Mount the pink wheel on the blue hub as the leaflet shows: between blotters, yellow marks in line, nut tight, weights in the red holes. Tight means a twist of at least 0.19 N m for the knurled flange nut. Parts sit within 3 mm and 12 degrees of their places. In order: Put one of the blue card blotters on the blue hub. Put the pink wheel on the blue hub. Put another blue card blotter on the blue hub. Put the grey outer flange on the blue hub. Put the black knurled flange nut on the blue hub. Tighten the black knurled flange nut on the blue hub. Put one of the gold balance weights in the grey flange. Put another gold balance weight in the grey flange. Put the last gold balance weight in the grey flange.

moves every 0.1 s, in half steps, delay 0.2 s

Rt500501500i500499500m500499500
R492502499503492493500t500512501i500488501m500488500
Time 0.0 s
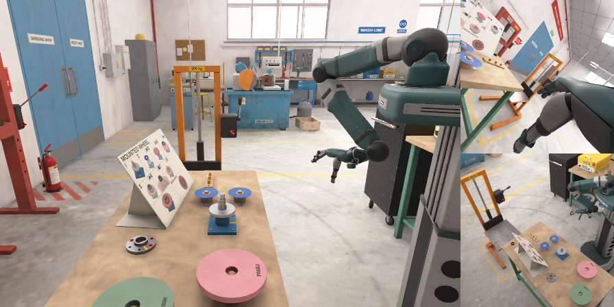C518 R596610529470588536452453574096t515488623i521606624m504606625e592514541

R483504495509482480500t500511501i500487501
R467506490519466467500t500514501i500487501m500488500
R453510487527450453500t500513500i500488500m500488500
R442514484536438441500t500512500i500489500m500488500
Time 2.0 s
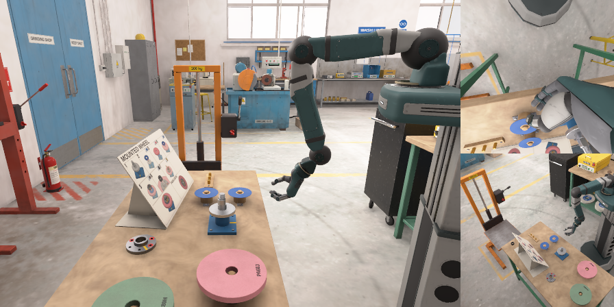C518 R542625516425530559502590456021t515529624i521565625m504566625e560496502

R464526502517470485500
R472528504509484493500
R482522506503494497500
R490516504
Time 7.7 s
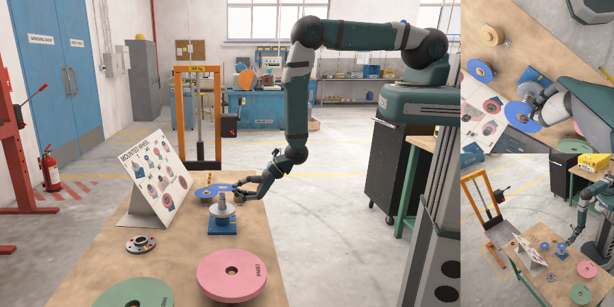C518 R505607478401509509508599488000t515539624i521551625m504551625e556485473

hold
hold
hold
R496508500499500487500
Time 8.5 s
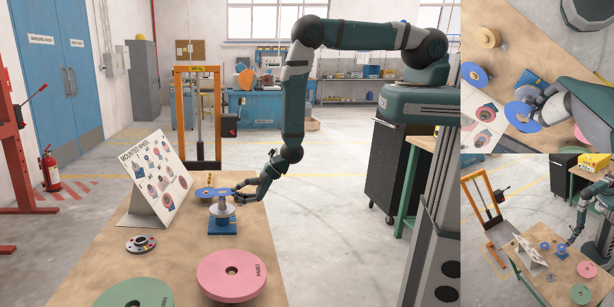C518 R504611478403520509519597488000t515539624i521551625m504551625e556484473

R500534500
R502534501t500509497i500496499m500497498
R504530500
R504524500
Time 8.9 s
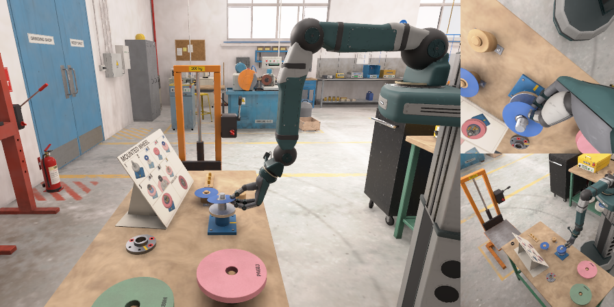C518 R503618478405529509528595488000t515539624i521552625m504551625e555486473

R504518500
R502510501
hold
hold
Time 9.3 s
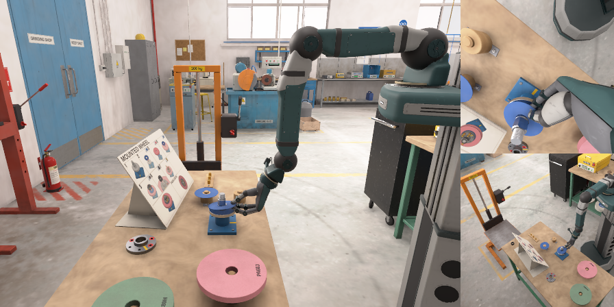C518 R504623478405529509528595488000t515539624i522552625m504551624e555491473

hold
R504496500t500504499i499497499m500498499
R512494498t500501500i500499500m500499500
R522492499t500498500i500502500m500502500
R532490496t500496500i500504500m500505500
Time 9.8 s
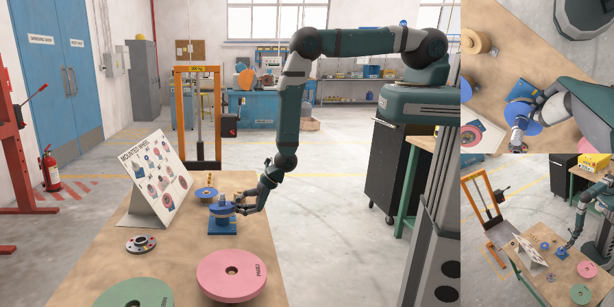C518 R504622478405529509528595488000t515539624i521552625m504551625e555492473

R543486490500498500500t500489499i500512499m500511500
R551486478500494500500t500487500i500516500m500515500
R547494446499488502500m500513500
R537504413500480504500m500508501
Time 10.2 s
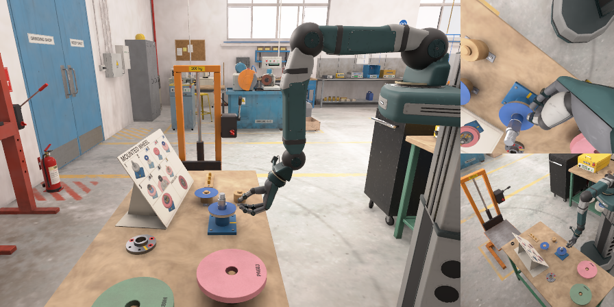C518 R512620477405530508529595488012t515532624i521559625m504558625e555489472

R529512395499474506500
R527514390500472504500
R528512388498472504500
R529512386498472506500
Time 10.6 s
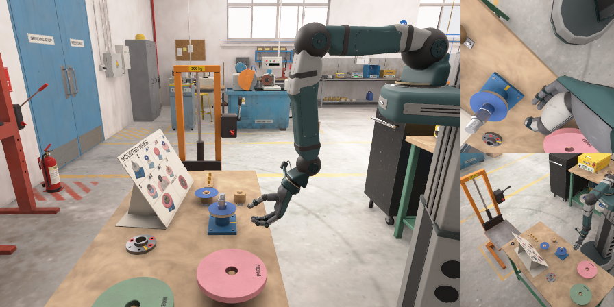C518 R520621459404527494527596492030t515524624i521569625m504569625e556490462

R531512387498472506500
R528512388498472504500
R526514394498474504500
R521516405498478504500
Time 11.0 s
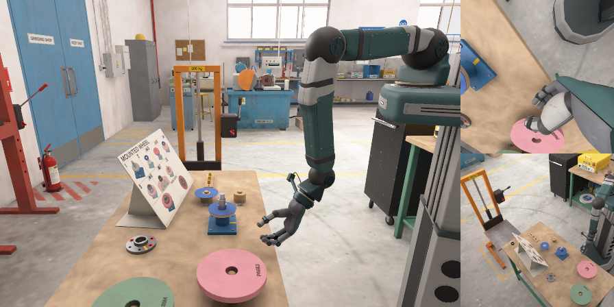C518 R525624435406524475525597496030t515524624i521569625m504569625e560494445

R508522430498484504500
R497528455499490502500
R493524475
R492518488
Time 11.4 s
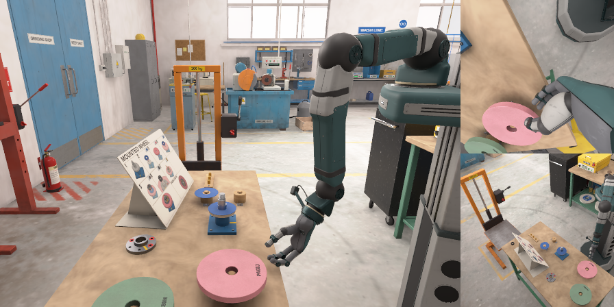C518 R528628417410521461523597499030t515524624i521569625m504569625e566501433

R494512493
R497508497
R498506499
R498504499
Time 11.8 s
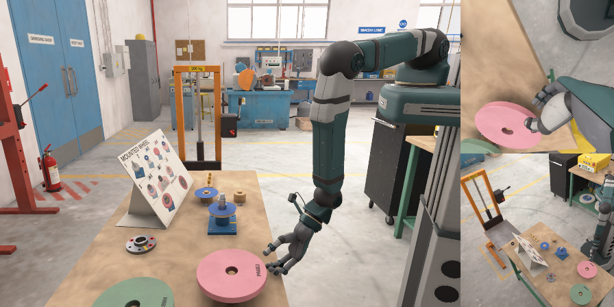C518 R526631416411521461523597499030t515524624i521569625m504569625e566503432

hold
hold
hold
R482500506500504500500
R467502512500506500500
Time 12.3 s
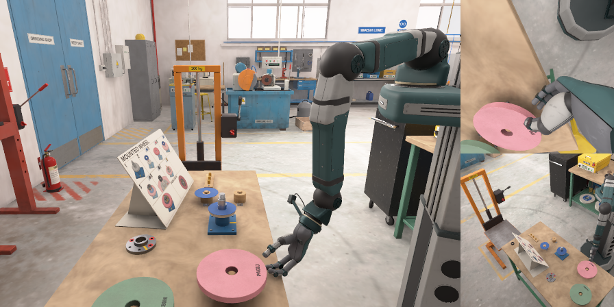C518 R526632415411521461523597499030t515524624i521569625m504569625e566504432

R457502508501506498500
R457502499501504498500
R464500493
R473500493500502500500
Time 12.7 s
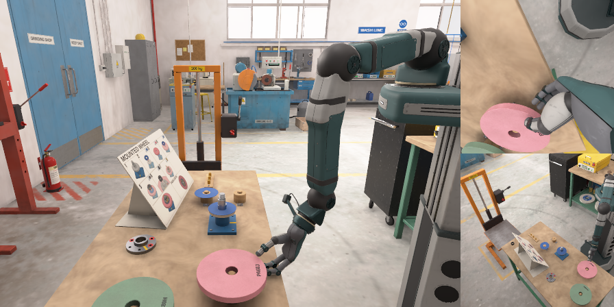C518 R521632417409521463524597498030t515524624i521569625m504569625e565504434

R481498494
R486500496
hold
hold
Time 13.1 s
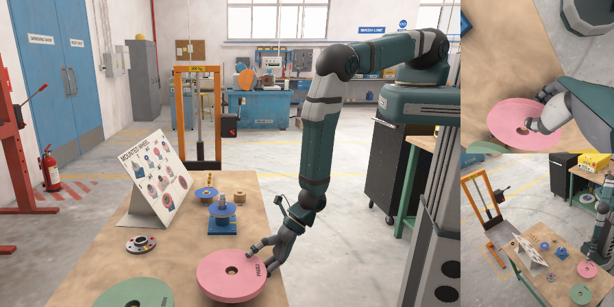C518 R514632415409522465524597498030t515524624i521569625m504569625e565505435

hold
Rt500504501i500495500m500495500
hold
Rt500505500i500495500m500494500
Rt500506500i500495500m500494500
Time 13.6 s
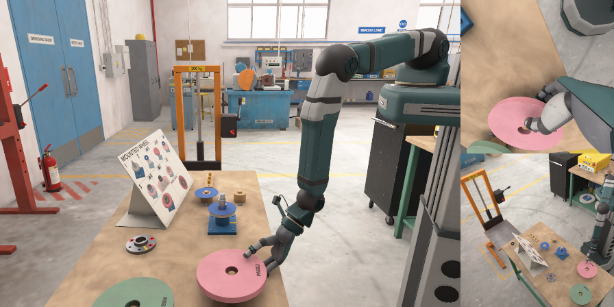C518 R513632415409522465524597498026t515526624i521567625m504567626e565505435

Rt500505500i500495500m500494500
Rt500504500i500495500m500494500
Rt500500499i500495500m500499500
Ri500495500m500500499
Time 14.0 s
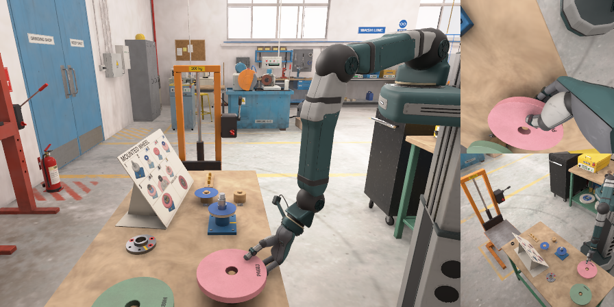C518 R513632415409522465524597498015t515531625i521561625m504561626e565505435

Rt500508498i499496499m500495498
Rt502522493i499488495m500490496
Rt504534486i498480490m501486494
Rt505537483i498477489m501485493
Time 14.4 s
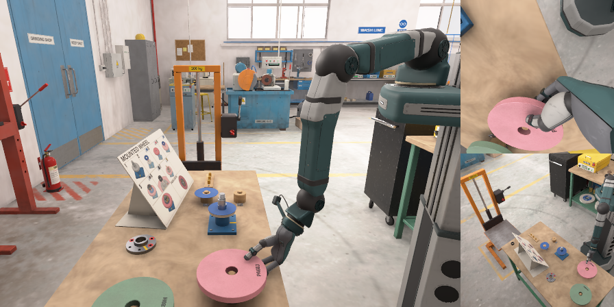C518 R513633415409522465524597498013t515531624i521558626m504560626e565505435

R501496498497500507500
R503490499490500519500t506535483i501477489
R502480501484500532500
R502468501478500541500i497478489
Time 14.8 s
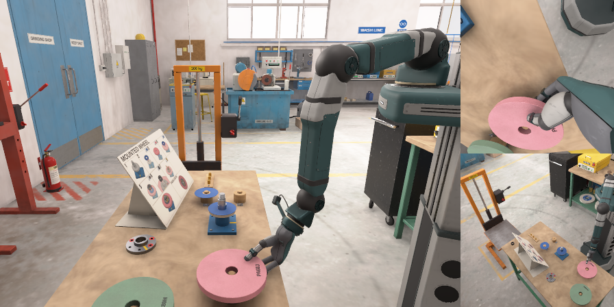C518 R513632415408518464520598496010t515534624i523557625m504560626e565507435

R502454512478502543500
R498438530481506540500
R494430554485510531500t506537482i498481491
R494432580492516518500
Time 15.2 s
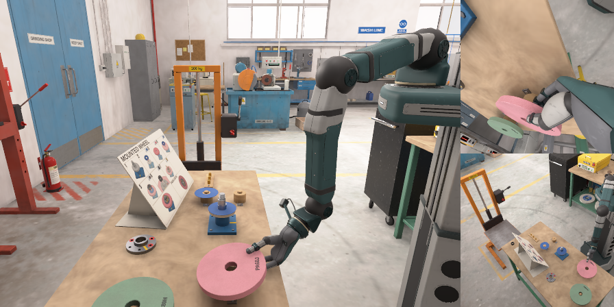C518 R514626416407493464498599485011t514532625i522556624m504560625e566512436

R494440597496520509500
R492448605498522506500
R491456607497524503500
R491462609497524503500
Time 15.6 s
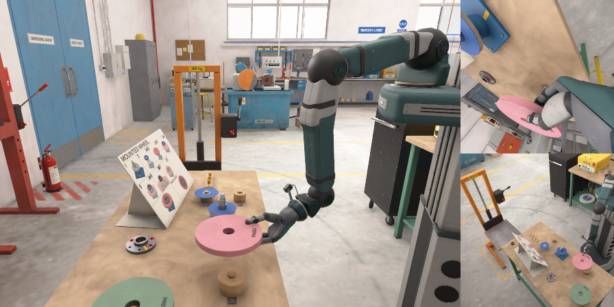C518 R512611434405479476484597482011t514532625i518557624m504559625e560504447

R492466612498526506500
R492468612498526506500
R493474610498526504500
R491482607498524504500
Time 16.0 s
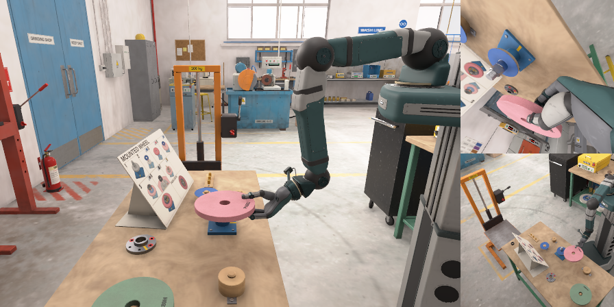C518 R511604457402479493481597484011t514532625i518557624m504559625e556498461

R495490594500522504500
R495494574500516504500
R496500550498512504500
R498506530498508504500
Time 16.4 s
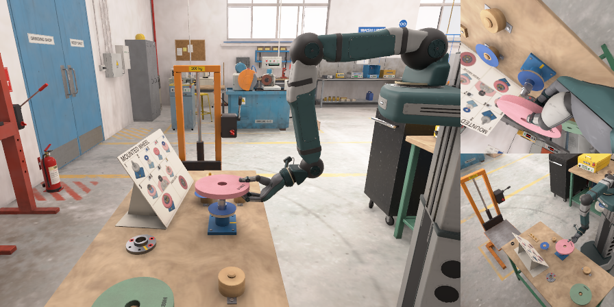C518 R509602475402479507479597487011t514532624i518557624m504559625e555496471

R500510515
R499508506
R499506502498500506500
R500504500
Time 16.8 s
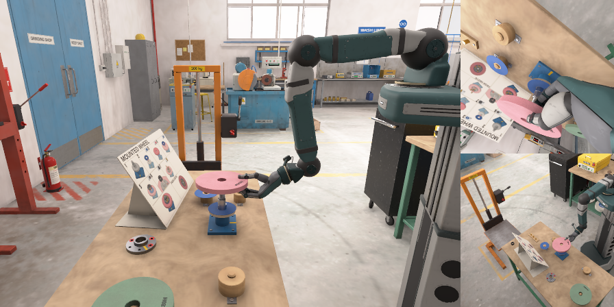C518 R509603483403479512478597489011t514532625i518557624m504559625e555497477

R500500500499500506500
hold
hold
R501496498i502479491m501487495
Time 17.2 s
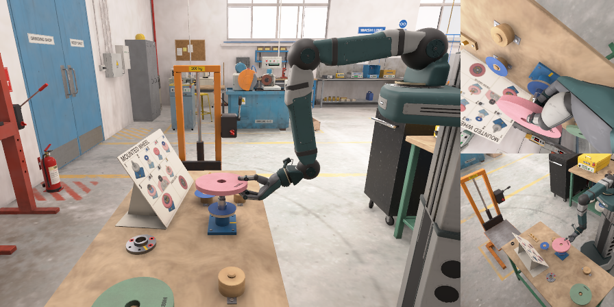C518 R509605484403478513476597489011t514532625i518557624m504559625e555499477

hold
hold
hold
Ri503478490
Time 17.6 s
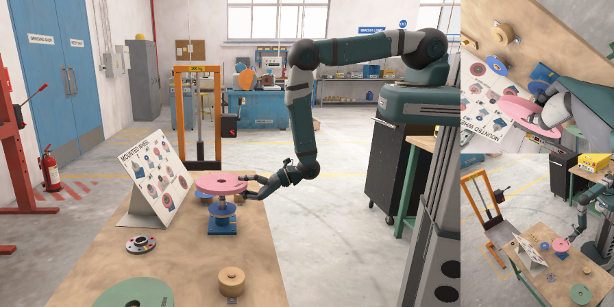C518 R509605484403478513476597489011t513532624i517557624m504559625e555499477

hold
R501494498
Ri500480491m499485494
hold
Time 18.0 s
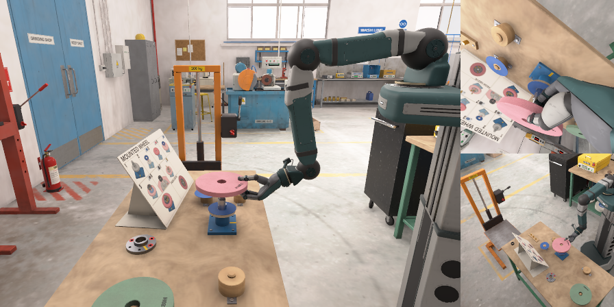C518 R509605484403478513476597489011t513532624i520556624m505560626e555499477

Rt508537481i499481491
hold
R501498498498500504500i497482492m502486493
R502508496498500495500t508538481i493486494m502485493
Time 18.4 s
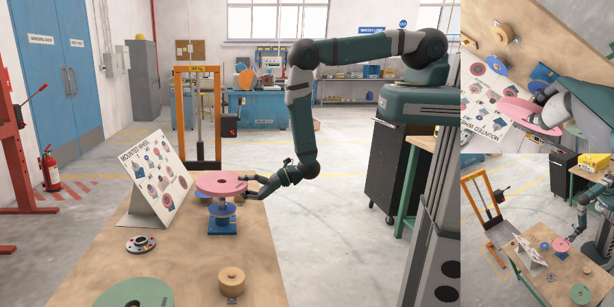C518 R509604483403478513476597489011t513532624i523556624m503560626e555499477

R501520492497498486500
R501530492499498487500t509536482i497481491m501483492
R500536496499500493500
R500532500
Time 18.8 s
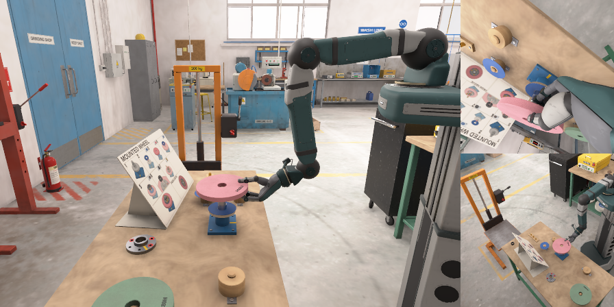C518 R509607483402484513482598488011t513534624i523557625m504562627e555498476

R501524498498500499500t510535482i500478490
R501514498499500493500
R503512499499500482500
R503512499499500471500
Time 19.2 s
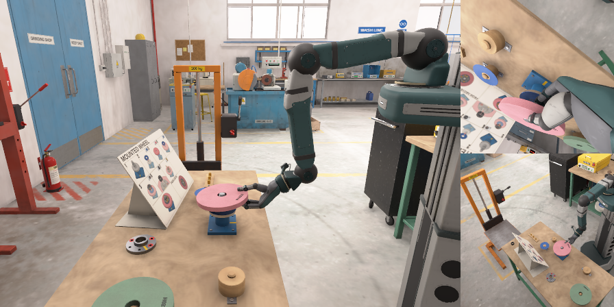C518 R509614482401489513488598487010t512534624i521558625m504561626e555502476

R501514498498500464500
R502514496497500466500t510533484m500482492
R503508497498500473500
R503502497498498484500
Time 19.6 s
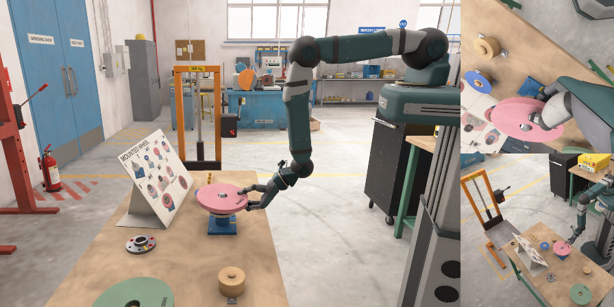C518 R509618483401510513508599487010t514536623i522559626m504562627e555494476

hold
R503500497499500497500
hold
hold
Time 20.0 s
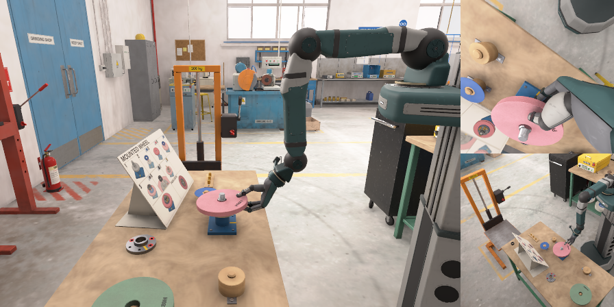C518 R509619483403519513517598487010t514536623i522559626m501562627e555492476

R503512497
R503524497
R502526496t509532484i497475488m503483491
R502522496
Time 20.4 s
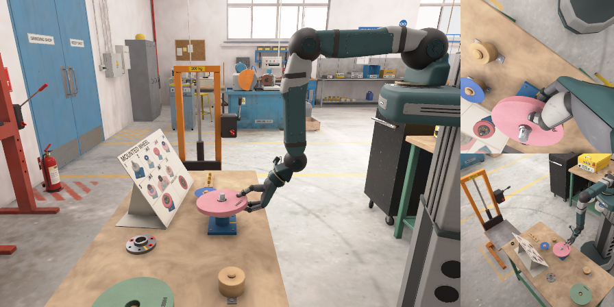C518 R509621483403519513517598487009t514536623i522560626m501561627e555494476

R502512496
hold
hold
R501502498500500496500t505517494i497487495m501491496
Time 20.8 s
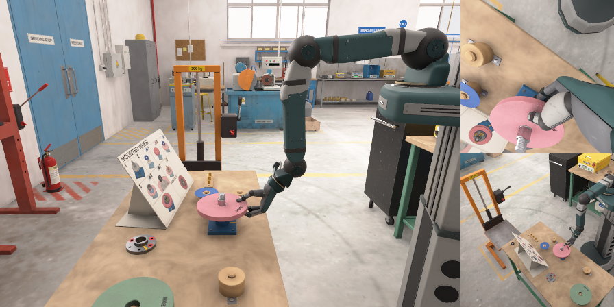C518 R509624483403519513517598487009t515536623i524559626m502561627e555497476

R501500498t500501500i499500500m500499500
R503498497t500498500i500502500m500502500
R510498496t500496500i501504500m500504500
R528496495t501492500i501508499m500509498
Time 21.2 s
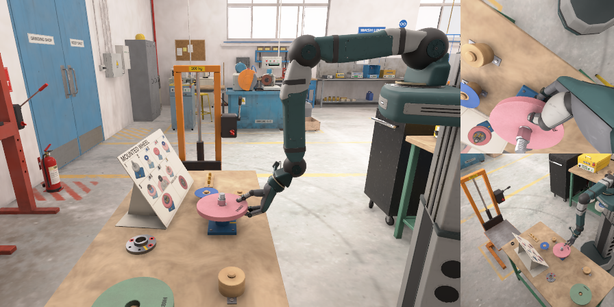C518 R509624483403520513519597487012t514534623i523560626m502562628e555497476

R549496492t501491500i499508499m501507498
R561492493t501495501i498505500m501503499
R561482500i498501500m501499499
R526454522501506498500
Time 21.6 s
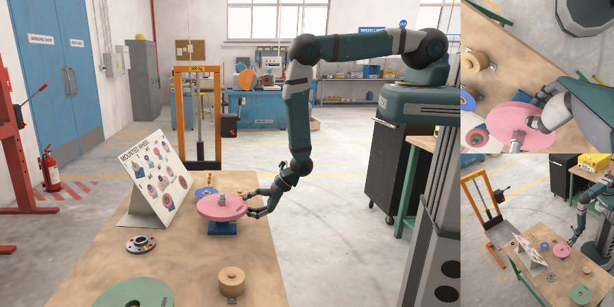C518 R516624482403521512519597486028t515526624i523568625m503570626e555496476

R485430550500512496500
R453436576499518493500
R441462592499520491500
R436498599499520491500
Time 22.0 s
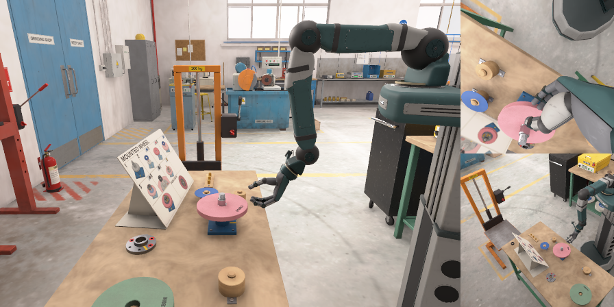C518 R518612491405524519521597485028t515526624i521568625m504569625e556483482

R437530597499518493500
R445560583499516493500m501499500
R457578566498512495500
R468574545
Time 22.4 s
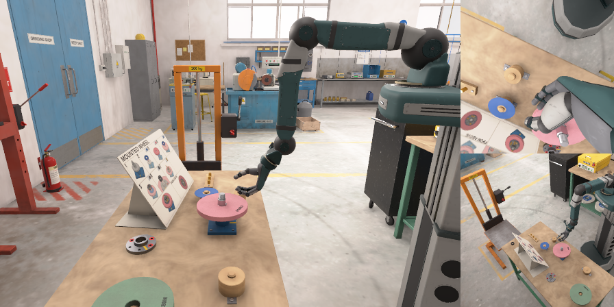C518 R505617510409529531524595481028t515526624i521568625m504568625e557487492

R475560528501504498500
R482540516
R488526508
R492516503
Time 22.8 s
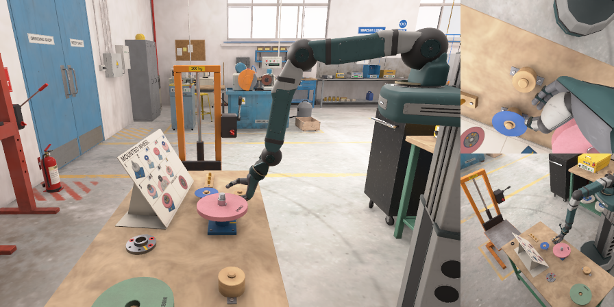C518 R499629517411531534525595480027t515526624i521568625m505568625e558499495

R493510501
R496506500
R497504501
hold
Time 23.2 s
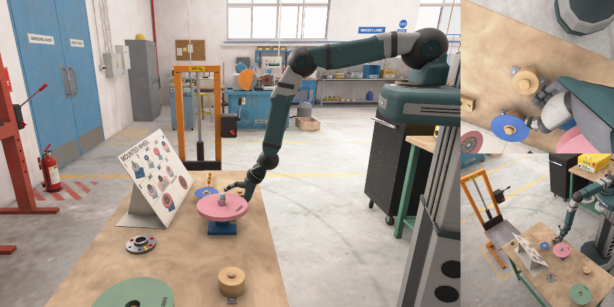C518 R498633517411531534525595480027t515526624i521568625m505568625e558503496

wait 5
R500502500
hold
R500500500
hold
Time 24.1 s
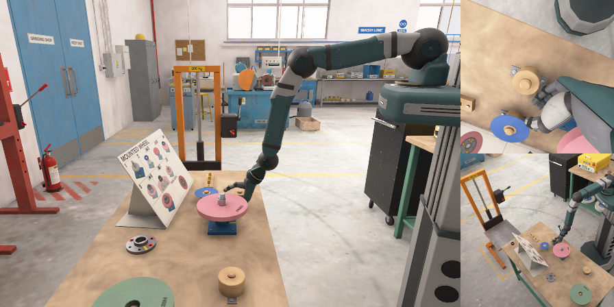C518 R497633518411531534525595480027t515526624i521568625m505568625e558504496

R497500501
R484502506
R471504512501500498500
R463504515
R463504515
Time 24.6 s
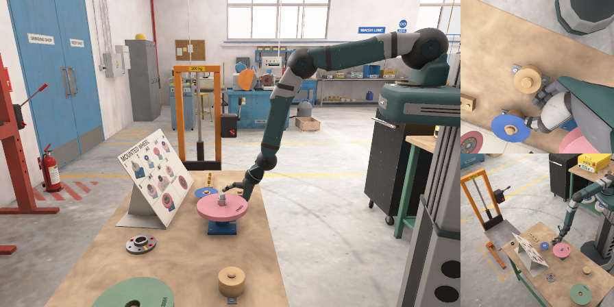C518 R495633518411531534525595480027t515526624i521568625m505568625e559505496

R469502513500502500500
R474502511
R482502507m499502501
R489500506
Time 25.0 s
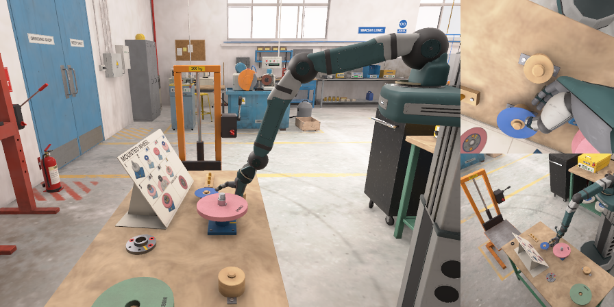C518 R488634521412532534526594480027t515526624i521568625m505567625e559508496

R494500504
hold
hold
hold
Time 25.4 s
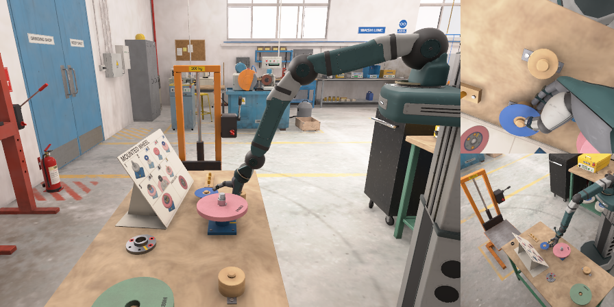C518 R486634522412532534526594480027t515526624i521568625m504568626e559510496

Rt500505500i500495500m500494500
R500500500500500500500
Rt500505500i500495500m500494499
Rt500504500i500495500m500494499
Rt500504500i500495500m500494500
Rt500504500i500495500
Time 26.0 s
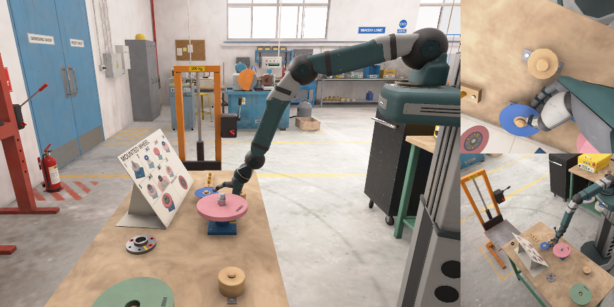C518 R486634522412532534526594480017t515531624i521563625m504562625e559510496

Rt500504500i500495500m500495500
Rt500504500i500495500m500494500
Rt500505500i500494500m500494500
Rt500505500i500494500
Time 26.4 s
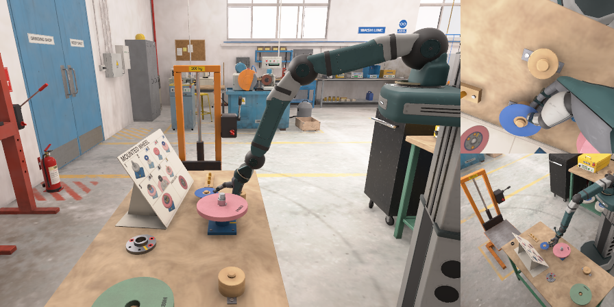C518 R486634522412532534526594480006t515535624i521557626m504555626e559510496

R502494501502500505500t500505500
R502480501504500517500t500503499i499498499m501498499
R503462499507500525500t500507497i499496498m501496498
R503446497508500527500t501511496i499494497m501495497
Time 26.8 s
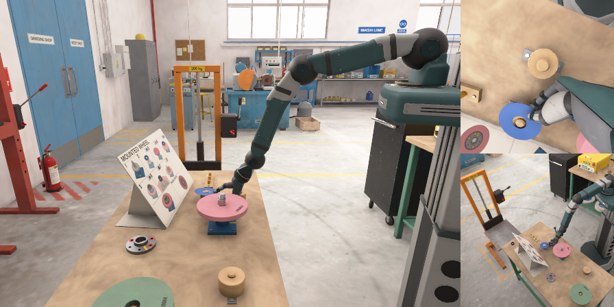C518 R486633522411530535525595480000t516538625i522552626m503552626e559509496

R505430487507498525500t501510496m500496498
R512416471505496515500t501511496i500494497m500496498
R520410454501492507500
R525412441501490503500
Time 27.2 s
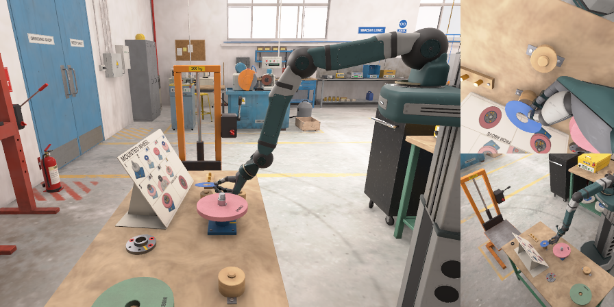C518 R487622521407513535508599485000t516539624i521552625m504550625e558503496

R530422430502488501500
R534436419500486500500
R536450409500484500500
R539466403500482500500
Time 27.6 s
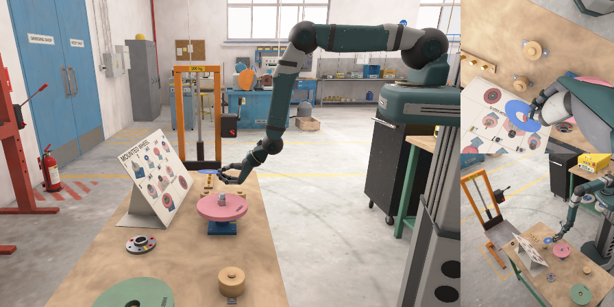C518 R493603507404510528506599486000t516540624i522552625m504550625e557480488

R540492406500482500500
R536522415500482500500
R527538431500486500500
R518540451500490500500
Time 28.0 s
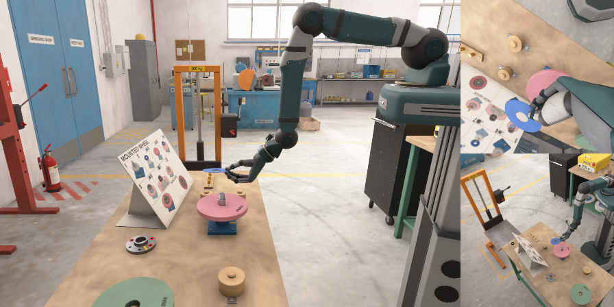C518 R500597490402510517508599487000t516540624i522552625m504550625e558475480

R512532471499494502500
R507524483
R504518491500498500500
R502512496
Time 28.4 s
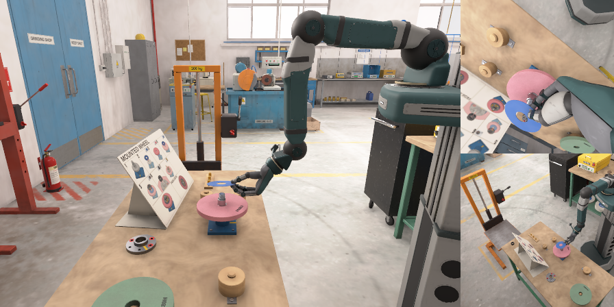C518 R504604479401509510508599487000t516540624i522552625m504550625e556482474

R501508498
R500504500
R500502500
R500502500
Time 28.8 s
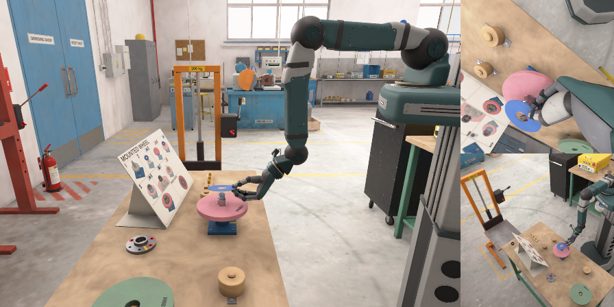C518 R505607478401509509508599487000t516540624i522552625m504550625e556485473

hold
hold
hold
R496510498501500487500
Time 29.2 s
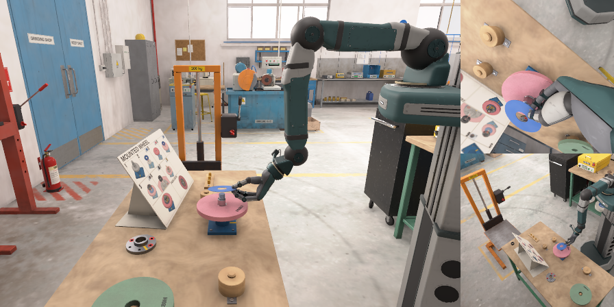C518 R505608478401509509508599487000t516540624i522552625m504550625e555485473

R494518498501498472500
R493514497501498461500
R494506498500500459500
R498506499500500470500
